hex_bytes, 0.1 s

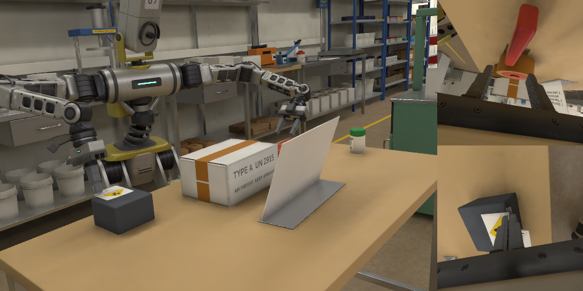R -352 360 1053, 19 95 -25, -72 31 62, 0. L 241 371 1628, -48 64 -60, 78 0 -62, 56. Base. Camera 455, -2 24 97, 100 7 0

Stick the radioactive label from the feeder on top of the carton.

7EE8017E98008A37CDFFB8008008008008008007DF800800800
